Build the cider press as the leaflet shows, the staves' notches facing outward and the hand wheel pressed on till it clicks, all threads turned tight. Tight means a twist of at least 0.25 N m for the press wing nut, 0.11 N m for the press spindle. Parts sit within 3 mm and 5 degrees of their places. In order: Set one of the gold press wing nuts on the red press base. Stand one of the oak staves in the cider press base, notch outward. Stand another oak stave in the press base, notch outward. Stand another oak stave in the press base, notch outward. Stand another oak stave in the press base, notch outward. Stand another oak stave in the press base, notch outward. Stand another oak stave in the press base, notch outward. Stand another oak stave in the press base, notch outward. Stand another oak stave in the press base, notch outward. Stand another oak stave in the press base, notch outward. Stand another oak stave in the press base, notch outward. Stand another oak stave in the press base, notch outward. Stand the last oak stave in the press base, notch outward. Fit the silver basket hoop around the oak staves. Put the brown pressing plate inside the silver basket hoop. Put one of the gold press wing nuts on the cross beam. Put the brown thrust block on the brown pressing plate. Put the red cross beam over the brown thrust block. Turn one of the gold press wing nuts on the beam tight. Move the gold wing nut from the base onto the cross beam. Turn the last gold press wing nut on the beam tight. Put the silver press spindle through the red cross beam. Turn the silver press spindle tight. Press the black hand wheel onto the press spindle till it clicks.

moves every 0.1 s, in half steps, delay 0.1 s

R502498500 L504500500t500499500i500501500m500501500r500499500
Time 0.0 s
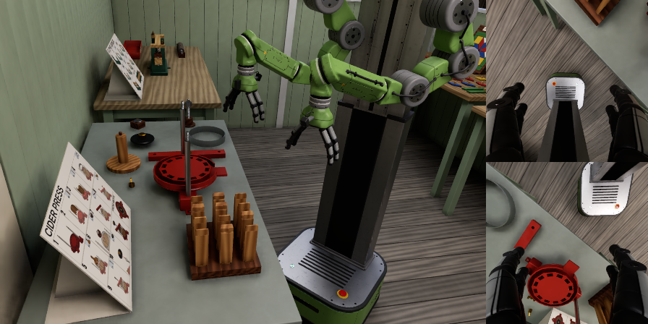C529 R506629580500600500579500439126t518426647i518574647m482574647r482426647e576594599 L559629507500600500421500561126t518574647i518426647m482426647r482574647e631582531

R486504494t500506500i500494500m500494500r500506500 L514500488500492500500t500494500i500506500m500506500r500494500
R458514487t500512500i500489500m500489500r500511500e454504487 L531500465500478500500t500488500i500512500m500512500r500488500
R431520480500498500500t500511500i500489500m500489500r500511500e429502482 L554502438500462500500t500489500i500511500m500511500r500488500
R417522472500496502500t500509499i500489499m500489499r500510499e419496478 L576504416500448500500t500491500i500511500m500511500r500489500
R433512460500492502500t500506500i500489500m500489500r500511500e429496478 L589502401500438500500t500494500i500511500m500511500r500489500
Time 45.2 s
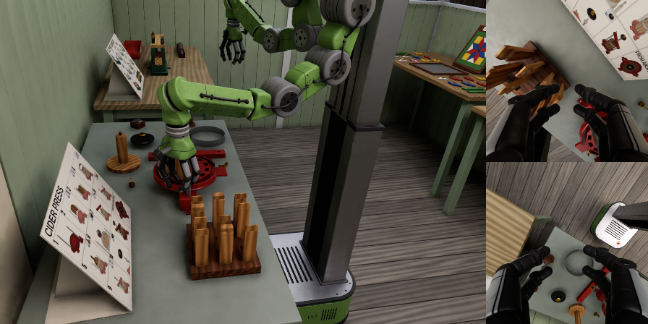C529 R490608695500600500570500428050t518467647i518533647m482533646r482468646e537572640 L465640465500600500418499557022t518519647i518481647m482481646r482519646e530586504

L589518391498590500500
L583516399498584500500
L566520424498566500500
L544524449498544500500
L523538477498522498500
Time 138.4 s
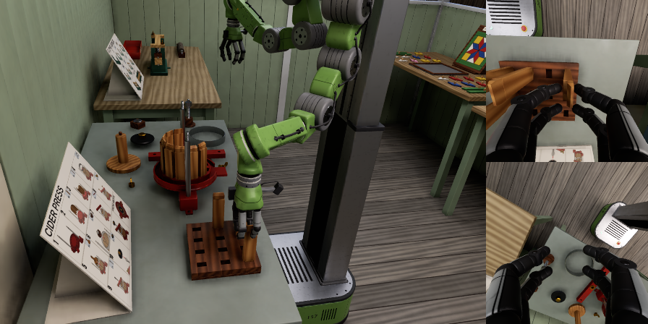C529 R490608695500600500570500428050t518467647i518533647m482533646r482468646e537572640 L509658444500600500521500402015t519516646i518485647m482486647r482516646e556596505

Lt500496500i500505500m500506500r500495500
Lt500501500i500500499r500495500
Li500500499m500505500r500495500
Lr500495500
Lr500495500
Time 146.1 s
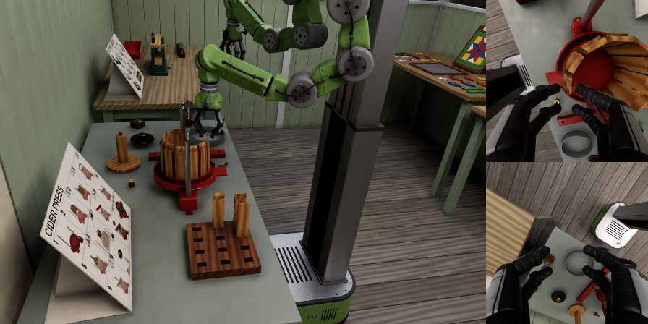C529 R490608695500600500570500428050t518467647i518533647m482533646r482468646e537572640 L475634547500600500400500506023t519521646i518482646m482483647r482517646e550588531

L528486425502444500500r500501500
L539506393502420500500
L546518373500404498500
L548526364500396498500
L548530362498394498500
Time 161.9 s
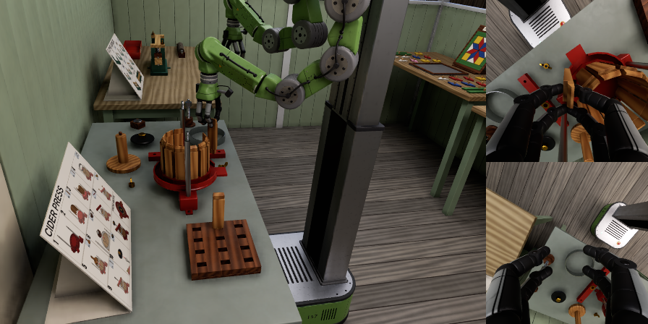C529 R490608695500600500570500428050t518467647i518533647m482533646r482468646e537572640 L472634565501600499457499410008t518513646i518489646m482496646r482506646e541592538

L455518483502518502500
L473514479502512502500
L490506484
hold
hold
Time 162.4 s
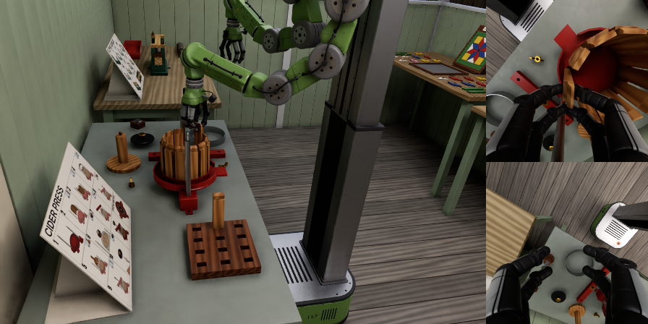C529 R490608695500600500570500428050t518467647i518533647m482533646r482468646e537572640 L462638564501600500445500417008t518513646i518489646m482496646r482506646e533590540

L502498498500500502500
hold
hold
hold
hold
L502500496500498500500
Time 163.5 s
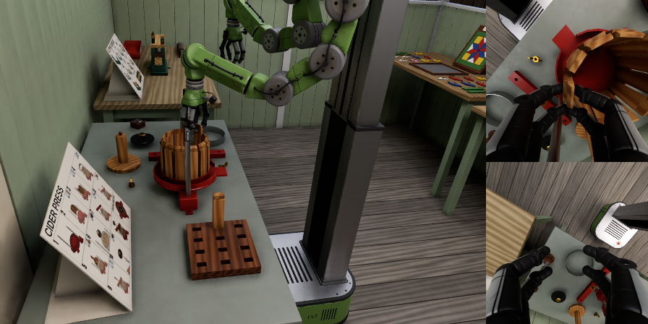C529 R490608695500600500570500428050t518467647i518533647m482533646r482468646e537572640 L462639563500600500446500416008t518513646i518489646m482496646r482506646e534590539

L504502494
L504504498
L502506500
L502508500
L502510498
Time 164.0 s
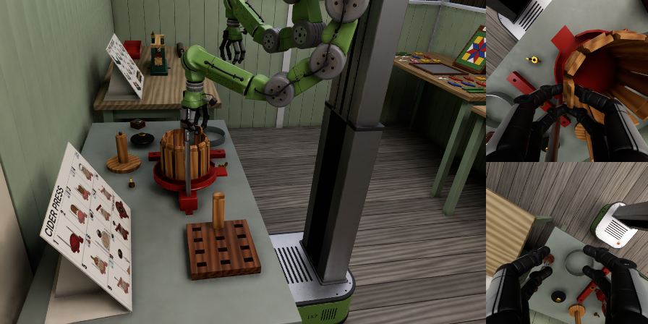C529 R490608695500600500570500428050t518467647i518533647m482533646r482468646e537572640 L462640562500600500446500416008t518513646i518489646m482496646r482506646e535591539

L504510498
L502508498
L502508498
L502510498
L504510498
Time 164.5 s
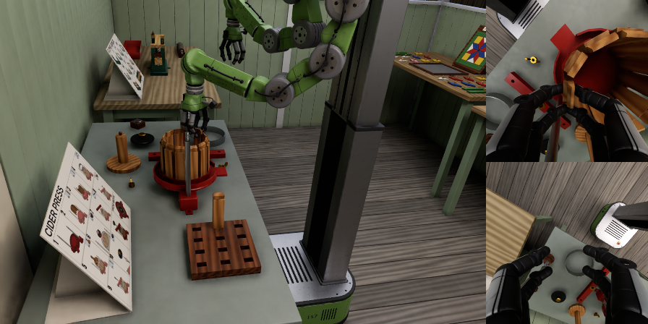C529 R490608695500600500570500428050t518467647i518533647m482533646r482468646e537572640 L462643562500600500446500416008t518513646i518489646m482496646r482506646e535592538

L504510500
L502508500
Li500522489
hold
hold
Lt500492497i500512496m500513494r500487494
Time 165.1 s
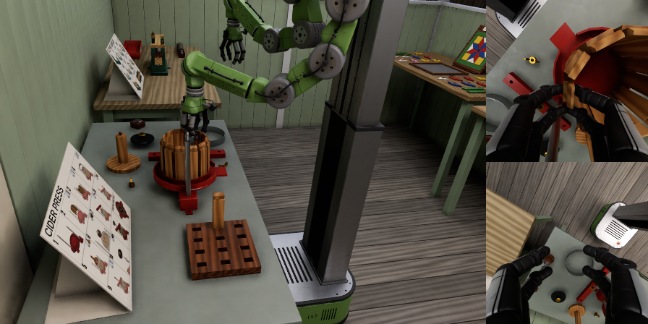C529 R490608695500600500570500428050t518467647i518533647m482533646r482468646e537572640 L462645562500600499447500415009t518513646i518488646m482495646r482506646e535592538

Lt500501500i500501500m500501500r500499500
L504500498i500499500m500499500r500501500
L504498498t500501500i500499500m500499500r500501500
Lt500501499i500498499m500498499r500502499
L502492498t500502499i500498499m500498499r500502499
L502468498t500506500i500494500m500490500r500510500
L502444498m500489501
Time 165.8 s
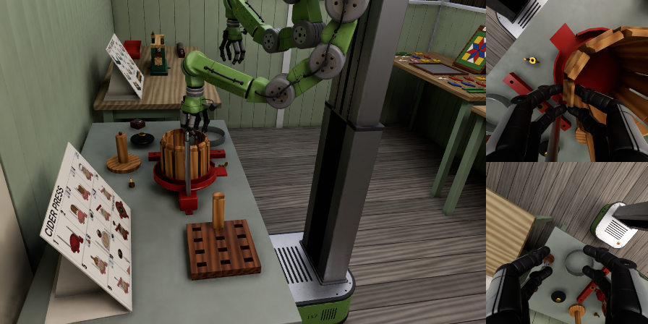C529 R490608695500600500570500428050t518467647i518533647m482533646r482468646e537572640 L462644562500600500446500416015t518516645i518485645m482492646r482509646e535592538

L504436496t500503501i500497501
L508446490502506502500t500499501m500495500r500504500
L523462467504528506500
L540478439508552510500
L559492406512574510500
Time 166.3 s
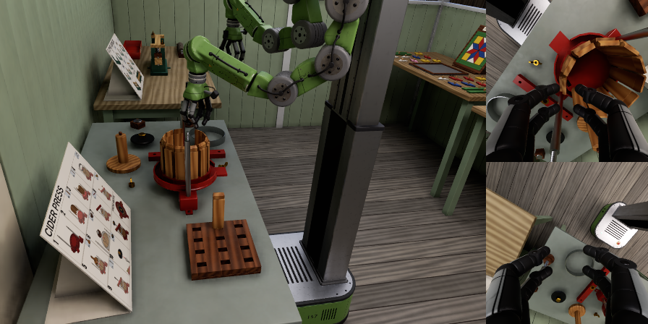C529 R490608695500600500570500428050t518467647i518533647m482533646r482468646e537572640 L465631558497600502436500423022t518519647i518481646m482481647r482519646e537590537

L567500386516590510500
L568506376518600507500
L564512374516602506500
L556516374516602502500
L548522374514602498500
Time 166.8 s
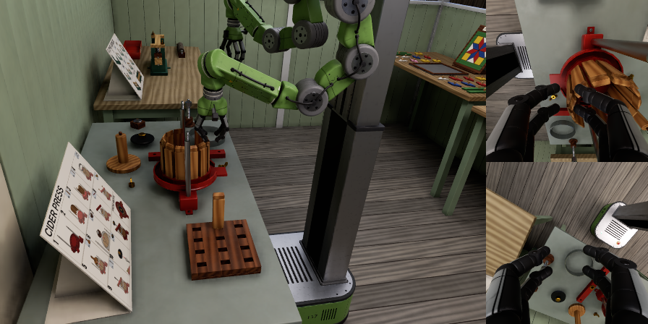C529 R490608695500600500570500428050t518467647i518533647m482533646r482468646e536572640 L482633526500598521400500502022t518519647i518481646m482481647r482519646e556590524

L538526373514602496500
L530530369514602494500
L520530369514602490500
L514532372512600486500
L508534382510594484500
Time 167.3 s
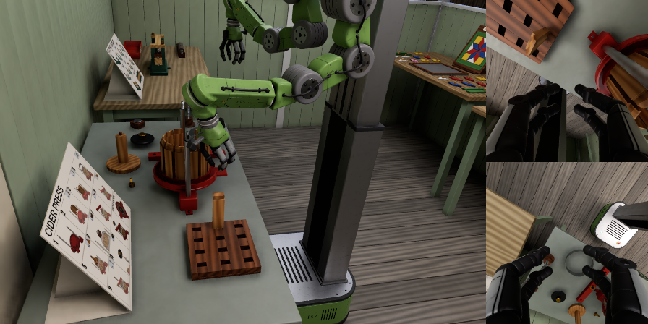C529 R490608695500600500570500428050t518467647i518533647m482533646r482468646e537572640 L489640494528593522439499579022t518519647i518481646m482481647r482519646e541576512

L503534400508582484500
L500534430504558488500
L499538460500534494500
L502550484498514498500
L502556496
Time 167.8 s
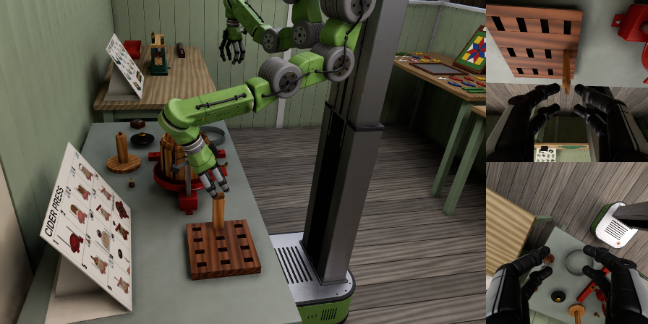C529 R490608695500600500570500428050t518467647i518533647m482533646r482468646e537572640 L489649478545589511478499598022t518519647i518481646m482481647r482519646e529572505

L502554500
L500544500
L502526500
hold
hold
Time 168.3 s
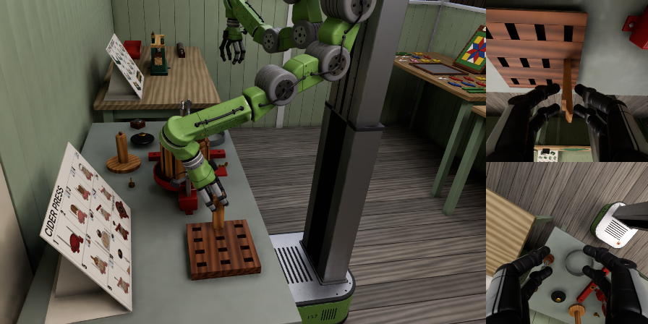C529 R490608695500600500570500428050t518467647i518533647m482533646r482468646e537572640 L490660478545589510479500598022t518519647i518481646m482481647r482519646e526577504

hold
hold
hold
hold
L500498498
L498498498t500497500i500502500m500503500r500498500
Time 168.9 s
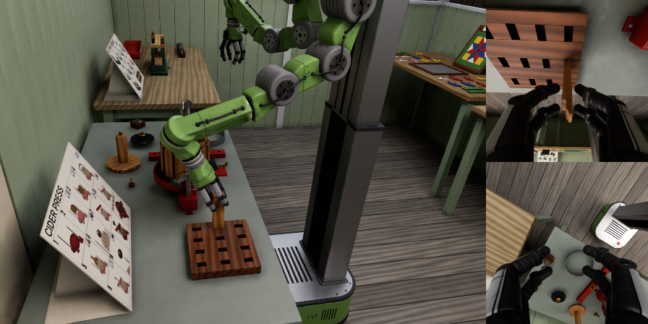C529 R490608695500600500570500428050t518467647i518533647m482533646r482468646e537572640 L490660478544589510479500598022t518519647i518481646m482481647r482519646e527577504

Lt500495500i500505500m500505500r500495500
Lt500494500
Lt500495500i500505500m500505500r500495500
Lt500495500i500505500m500505500r500495500
Lt500500499i500500499m500502500r500495500
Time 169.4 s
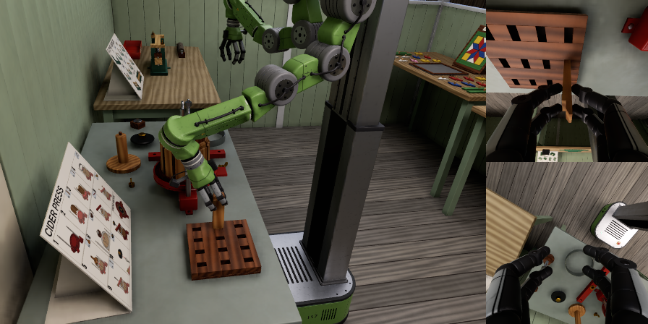C529 R490608695500600500570500428050t518467647i518533647m482533646r482468646e537572640 L489659478544589510479500598012t518513647i518485647m482486647r482514647e526577504

Lt500496498i500505498m500505498r500496498
Lt500491496i500512495m500511495r500490495
Lt500487495i500517493m500517492r500485493
Li500517493r500484493
hold
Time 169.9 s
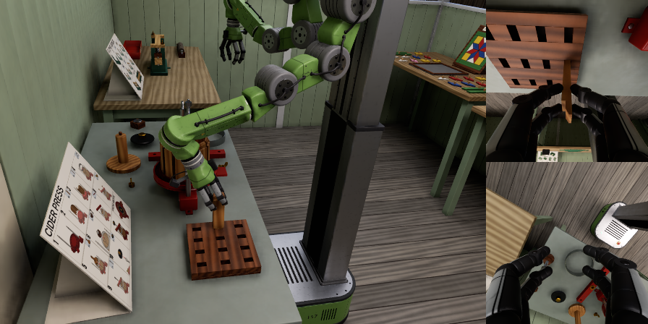C529 R490608695500600500570500428050t518467647i518533647m482533646r482468646e537572640 L489659478544589510479500598009t518512646i518486646m482487646r482513646e526577504

hold
L502474500
L502452500
L502446506500496500500
L505456520500486498500
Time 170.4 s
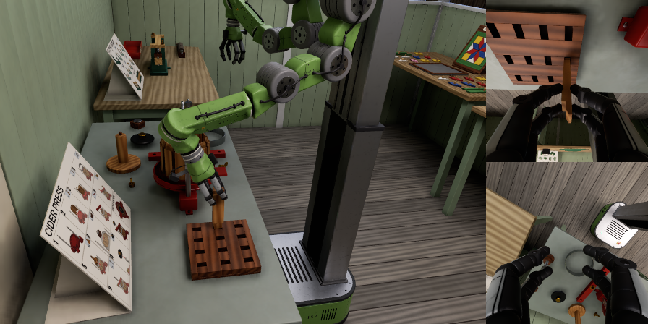C529 R490608695500600500570500428050t518467647i518533647m482533646r482468646e537572640 L489653478544589510479500598009t518511646i518487646m482487646r482512646e527575504

L504464554500460498500
L505468588500432500500
L505470616502412500500
L506470632502402500500
L506470636502400498500
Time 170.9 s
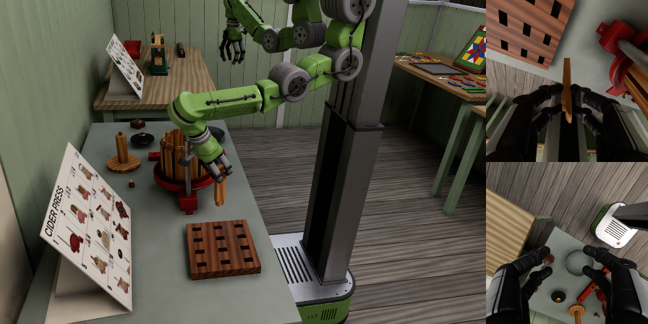C529 R490608695500600500570500428050t518467647i518533647m482533646r482468646e537572640 L489645498533590529434500575009t518511646i518487646m482487646r482512646e536576510

L504472634502402498500e592550551
L500472626504406500500
L496474622504410500500
L492474620504412500500
L488476622504412500500
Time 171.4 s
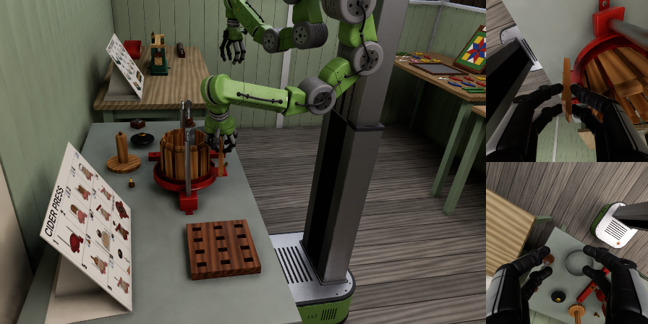C529 R490608695500600500570500428050t518467647i518533647m482533646r482468646e536572640 L487637534498590544400500495009t518511646i518487646m482487646r482512646e563592524

L484476623504412502500
L477476617502412502500
L471478615502412502500
L459480609504410502500
L447484602504408502500
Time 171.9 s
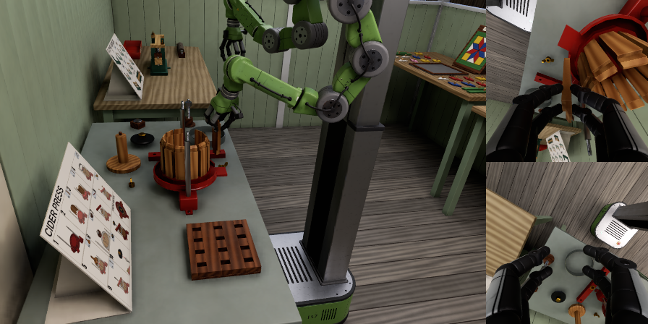C529 R490608695500600500570500428050t518467647i518533647m482533646r482468646e536572640 L481632560470590532426499432009t518511646i518487646m482487646r482512646e573597526

L436490578502414504500
L433500546502426504500
L434508506502442502500
L439514472502456502500
L451514459502470502500
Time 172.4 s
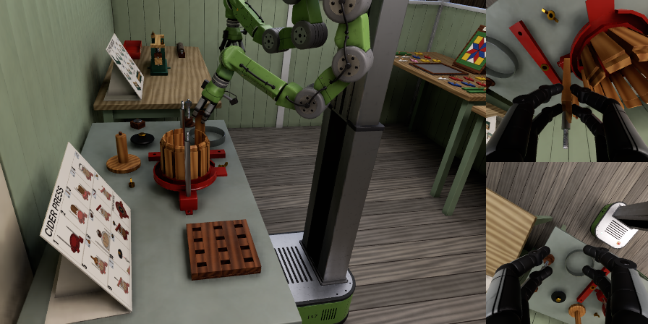C529 R490608695500600500570500428050t518467647i518533647m482533646r482468646e536573640 L464632572456589508482500402009t518511646i518487646m482488646r482512646e559597533

L469512463500482502500
L485506476
L496502488500496500500
L500498498
Le496520502
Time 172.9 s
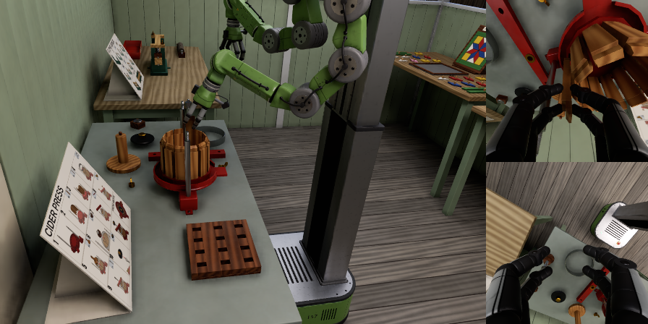C529 R490608695500600500570500428050t518467647i518533647m482533646r482468646e537572640 L458635565455589503494500400009t518511646i518487646m482488646r482512646e555597534

Le498518500
hold
hold
Le500510500
L502498496
L502498492
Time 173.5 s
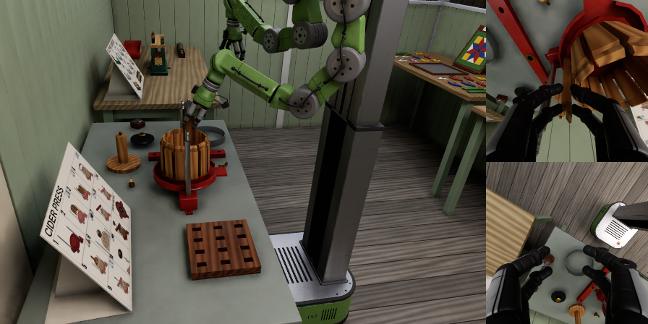C529 R490608695500600500570500428050t518467647i518533647m482533646r482468646e537572640 L458635566455589503494500400009t518511646i518487646m482488646r482512646e555598534

L502498490500502502500
L502498488
L502498488
L502498488500500500500
L502500492
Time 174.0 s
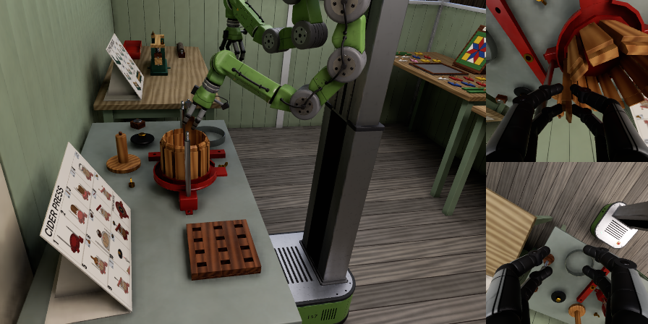C529 R490608695500600500570500428050t518467647i518533647m482533646r482468646e537572640 L458635563455589503493500400009t518511646i518487646m482488646r482512646e555598533

L502502496
L502506498
L502508498
L502510498
L502510498
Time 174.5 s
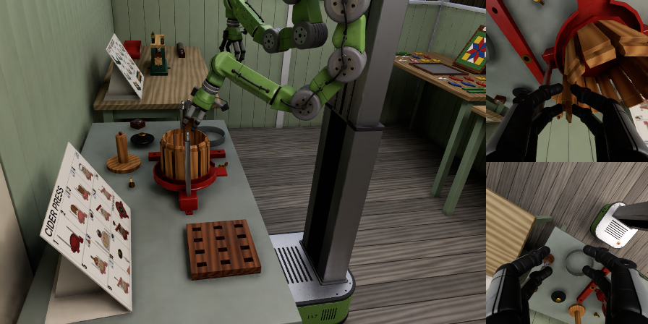C529 R490608695500600500570500428050t518467647i518533647m482533646r482468646e537572640 L458636563455589503493500400009t518511646i518487646m482488646r482512646e556599533

L504510498
L504510498
L504510500
L502510500
L500510498
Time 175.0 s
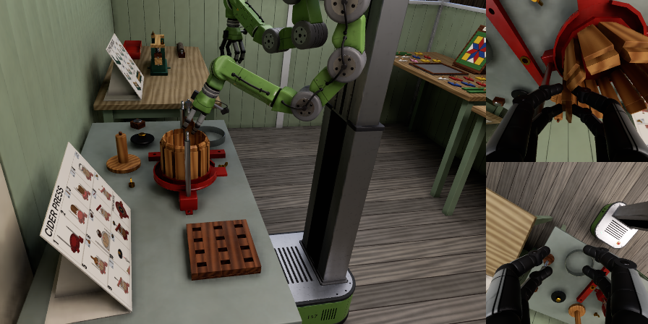C529 R490608695500600500570500428050t518467647i518533647m482533646r482468646e537572640 L458639563455589503493500400009t518511646i518487646m482488646r482512646e556599533

L502510498
L502510498
L504510500
L502510498
L504510498
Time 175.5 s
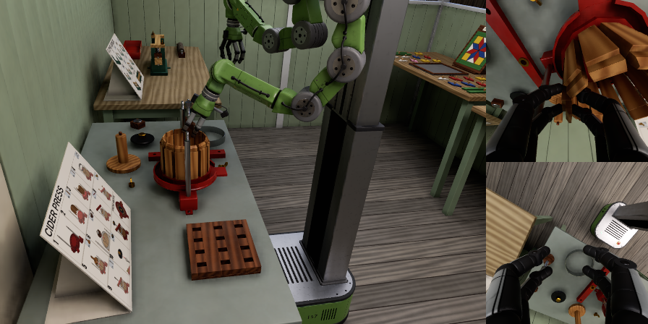C529 R490608695500600500570500428050t518467647i518533647m482533646r482468646e537572640 L457642563455589503493500400009t518511646i518487646m482488646r482512646e557600532

L502510498
L502510500
L502510500
L504510498
L504508498
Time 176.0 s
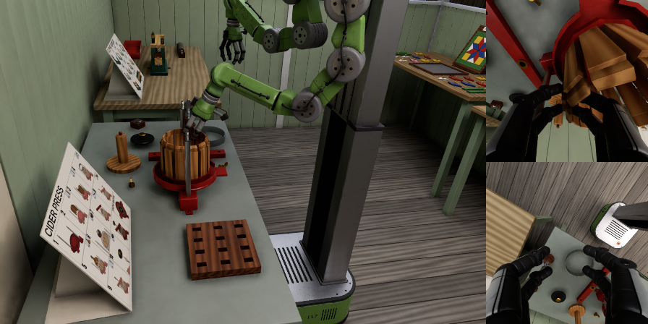C529 R490608695500600500570500428050t518467647i518533647m482533646r482468646e537572640 L457645563455589503493500400009t518511646i518487646m482488646r482512646e557600532

hold
hold
Ri500501500r500499500 L502498498t500490496m500515494r500485494
Rt500494500i500506500m500506500r500493500 Lt500495498i500508497m500507497r500493497
Rt500488500i500512500m500512500r500488500 L502496498t500500499i500499500m500500501r500500501
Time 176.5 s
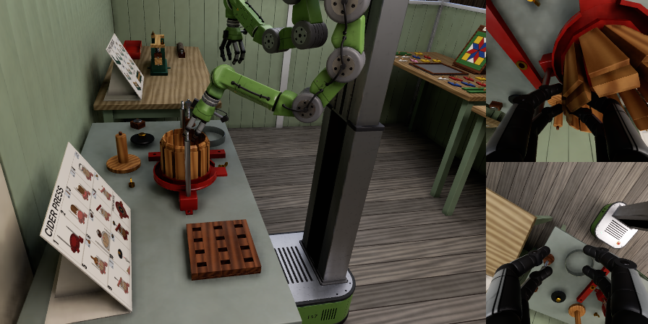C529 R490608695500600500570500428050t518467647i518533647m482533646r482467646e537572640 L458646563455589503493500400009t518511646i518487646m482488646r482512646e557600532

Rt500484500i500516500m500516500r500484500 Lt500501500m500499500r500501500
Rt500483500i500518500m500518500r500482500 L502494500t500501500i500498500m500499500r500501500
Rt500483500i500518500m500518500r500482500 Lt500502500i500498500m500498499r500502499
Rt500484500i500518499m500518500r500482500 L502490498t500503500i500497500m500497500r500503500
Rt500483500i500518500m500518500r500482500 L502470498t500505500i500496500m500495500r500505500
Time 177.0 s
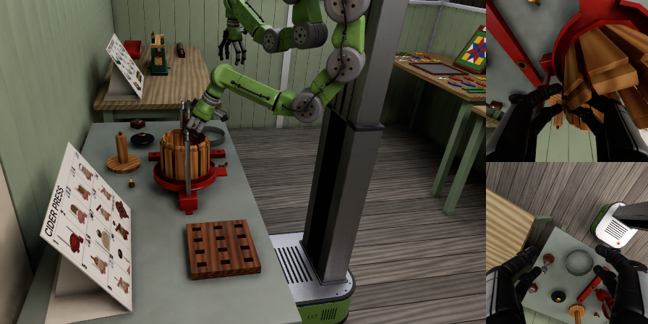C529 R490608695500600500570500428094t518445647i518555647m482555647r482445647e537572640 L458646563455589503493500400014t518514647i518484647m482485647r482515646e557600532

Ri500514500m500514500r500486500 L502446498t500503500i500499500m500498500r500502500
Rt500492500i500507500 L504434498500502500500t500507500i500494500m500493500r500507500
Rm500502500 L504430492500504498500t500511500i500489500m500489500r500511500
L509428470500510494500t500514500i500486500m500486500r500514500
L514424442498518490500i500490500
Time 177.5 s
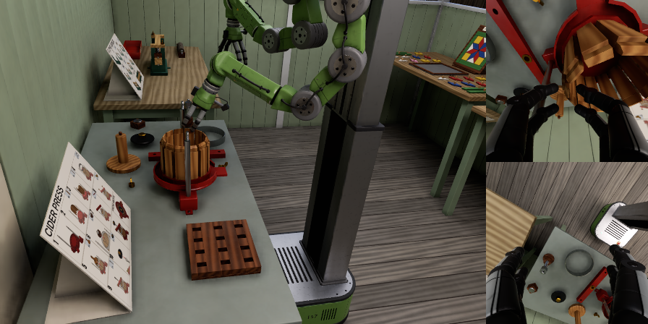C529 R490608695500600500570500428126t518426647i518574647m482574647r482426647e537572640 L458634562455589504492500400030t518523647i518477647m482477647r482523646e556598533

L521422411498526486500
Re500498500 L525422391496530484500e473482479
L524430377496532484500
R502502496 L524442371496532484500
R493520482500498500500 L526454367494530484500
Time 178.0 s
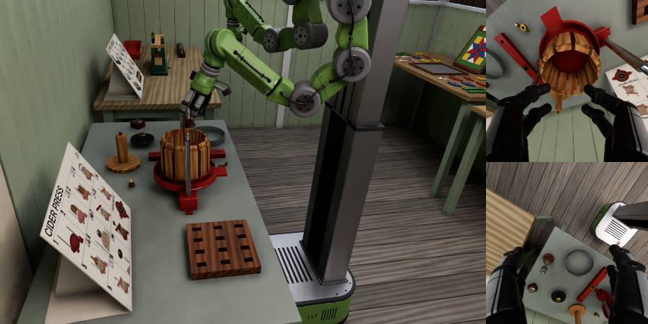C529 R490608695500600500570500428126t518425647i518573647m482574647r482426647e537572640 L463615540466593511470500405050t518533647i518467647m482467647r482533646e551594528

R485542464e507524478 L532464365492526486500e487468480
R474568441500496500500e515532466 L538476365494520488500
R466588425500494500500 L546486365494516488500
R461600415500494502500 L558496366494510488500
R459604415500494502500 L566502370492504488500
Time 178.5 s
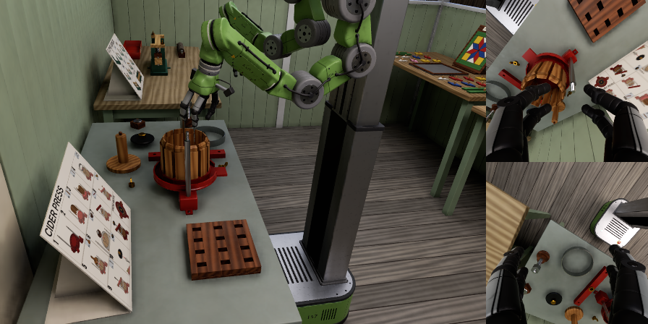C529 R484624683501600500572499431126t518426647i518574647m482574647r482426647e539583633 L473606504479597512450500414050t518533647i518467647m482467647r482533646e550582518

R459600415500494502500 L574506378492498488500
R457600417500492502500 L581508384492494490500
R457602417500492502500 L589510389494490490500
R459600417500494502500 L595510393494486490500
R464594421500494502500 L601510397494482490500
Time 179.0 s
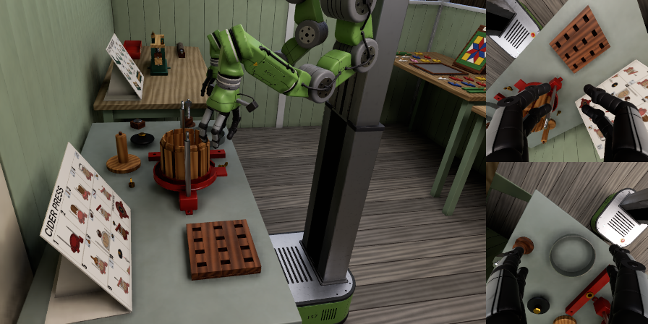C529 R474647663501600500576499435126t518426647i518574647m482574647r482426647e541593628 L490608477486599508452500412050t518533647i518467647m482467647r482533646e555577514

R468580431500494504500 L605506401494480490500
R477560451 L611502407496478490500
R485540468e500510498 L615498412496474490500e522474485
R492518486498498502500e498506498 L620492418496472490500e520476485
L620488424498472490500
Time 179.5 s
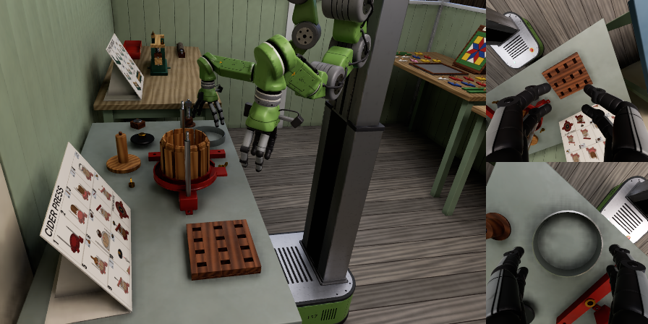C529 R466666648501600501578500437126t518426647i518574647m482574647r482426647e540597626 L516609452492600503468500405050t518533647i518467647m482467647r482533646e561573511

R502498500 L614484435498472490500
R502498500 L602484445498474492500
L577486462498480494500
L551490476498488494500
L526494489498494496500
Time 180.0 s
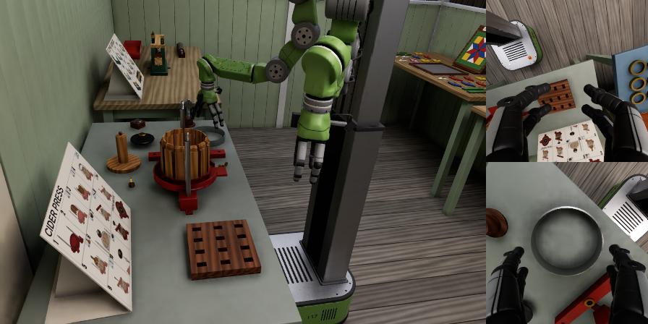C529 R466667647500600500579500438126t518426647i518574647m482574647r482426647e539598626 L542605436498600500490500400050t518533647i518467647m482467647r482533646e565568505

L510496498
hold
hold
hold
hold
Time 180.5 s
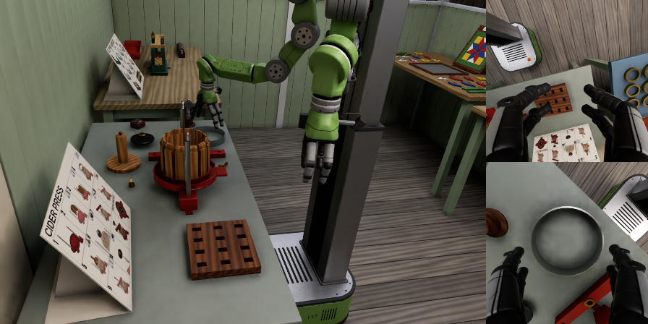C529 R466667647500600500579500438126t518426647i518574647m482574647r482426647e539598626 L545605435499600500493500400050t518533647i518467647m482467647r482533646e566568505

hold
L502500504
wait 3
Rt500499499i500502499m500502499r500499499
Rt500492495i500510495m500509495r500491495
Rt500482488i500519489m500519489r500481489
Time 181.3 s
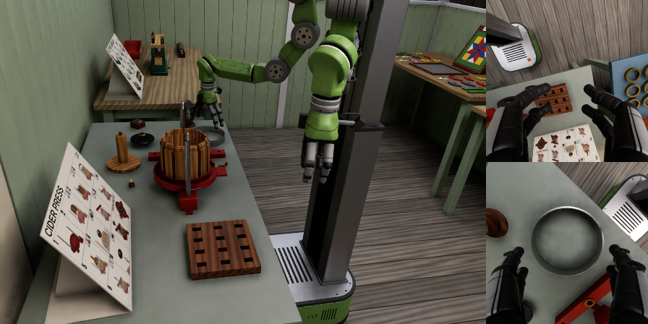C529 R466667647500600500579500438126t518425647i518574647m482574647r482426647e539598626 L545605435499600500493499400050t518533647i518467647m482467647r482533646e566568505

Rt500477483i500524484m500524484r500476484
Rt500482485i500520486m500520486r500480486
hold
hold
hold
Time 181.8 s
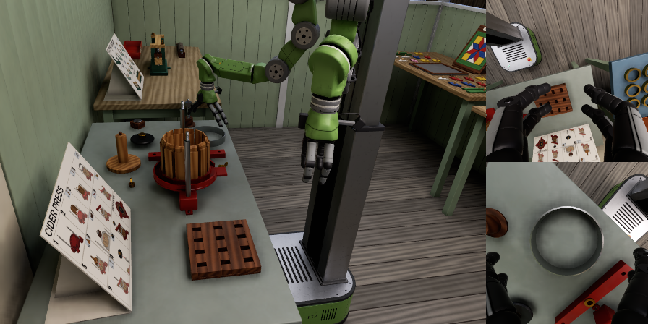C529 R466667647500600500579500438126t518400628i518601630m482600630r482399630e539598626 L545605435499600500493500400050t518533647i518467647m482467647r482533646e566568505

hold
R504528504
R504556506502500502500
R506574504
R502574502
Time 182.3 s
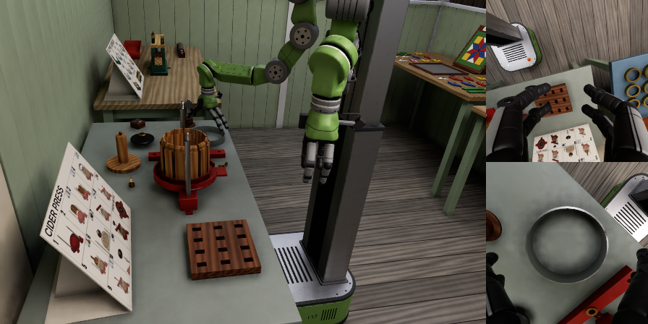C529 R466674648500600501579500438126t518400627i518602629m482602629r482398629e539599626 L545605435499600500493500400050t518533647i518467647m482467647r482533646e566568505

R502566502
R502552502
R502528500
R502510500
L504498500
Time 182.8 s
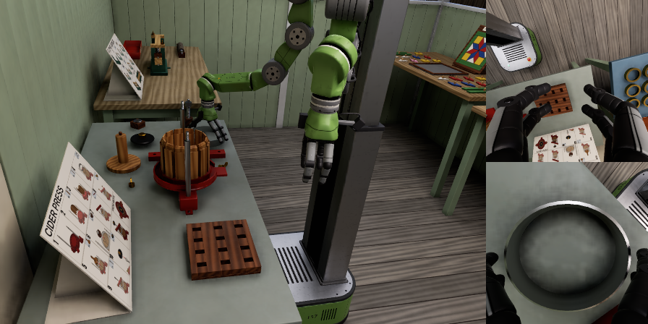C529 R466687648500600501579500438126t518400627i518602629m482602629r482398629e537600627 L545605435499600500493500400050t518533647i518467647m482467647r482533646e566568505

hold
Rt500503503i500497502m500497502r500503502
Rt500505505i500494504m500494504r500506504
Ri500495503
Rt500505504i500495502m500494503r500505503
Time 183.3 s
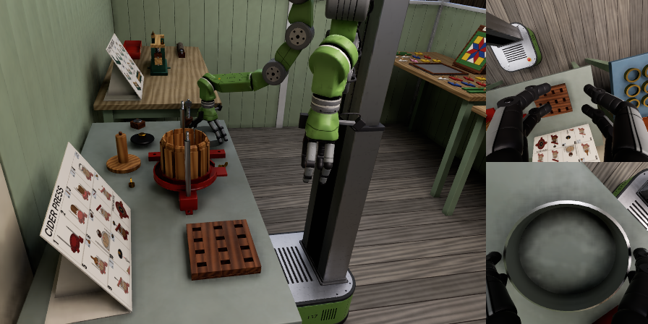C529 R466687648500600501579501438126t518403631i518598632m482598631r482402631e537600627 L545605435499600500493500400050t518533647i518467647m482467647r482533646e566568505

Rt500507505i500495502m500495503r500505503
Rt500507505i500495503m500495503r500505503
Rt500505504i500494504m500499500r500504503
Rt500499500i500499501r500504503
Rt500504502i500493504m500493504r500505503
Rt500514507i500479510m500480510r500519509
Rt500524510i500465513m500466514r500533513
Rt500524510i500462513m500463514r500535513
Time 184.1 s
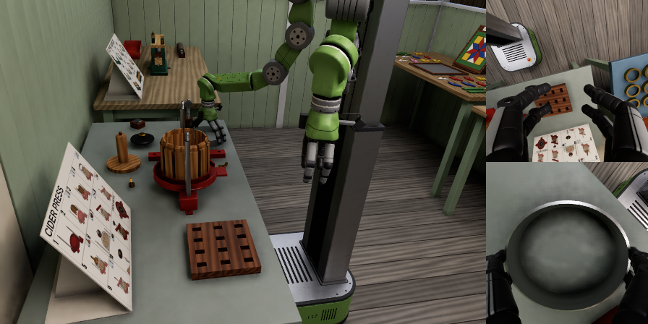C529 R466687648499600501579501438126t519411636i518590636m482591635r482410636e537600627 L545605435499600500493500400050t518533647i518467647m482467647r482533646e566568505

R502498500
R502474500t499523509
R500442494
R495406472500496500500
R494384446500492500500
R494376422500488500500
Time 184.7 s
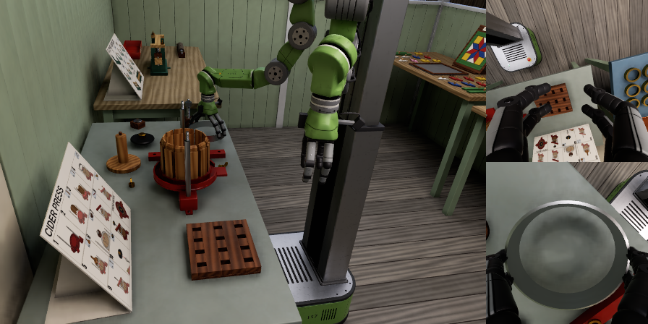C529 R466677646499600501579501439126t519412637i518589636m482590636r482410636e540600626 L545605435500600499493499400050t518533647i518467647m482467647r482533646e566568505

R497380408498486498500
R503386398498486498500
R509388396498484498500
R519394395498482498500
R527394393498480498500
